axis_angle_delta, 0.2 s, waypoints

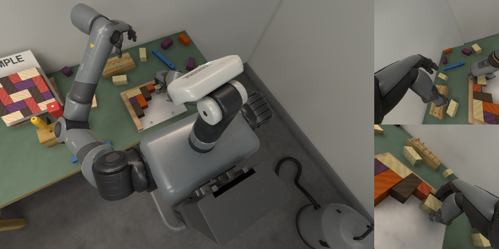R 494 -100 42, 3 0 -100, 100 3 3, 35, tips 17 22 123, 26 73 124, 6 73 124, -13 42 57. L 577 14 296, 3 -5 -100, -60 80 -6, 81, tips 17 2 124, 28 -95 125, 6 -95 125, -13 -40 67. Base. Camera -43 147 905, 30 -28 -91, -49 -87 10

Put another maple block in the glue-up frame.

right position: 0.0 0.0 0.1; rotation: 0.69 -0.68 -0.25 0.1; gripper: 3.8; thumb: 0.0 -0.1 0.0; index: 0.0 0.1 0.0; middle: 0.0 0.1 0.0; ring: 0.0 -0.1 0.0
left position: 0.0 0.0 0.0; gripper: 8.1; thumb: 0.0 -0.1 0.0; index: 0.0 0.0 0.0; middle: 0.0 0.1 0.0; ring: 0.0 0.0 0.0
base: 0.0 0.0 0.0
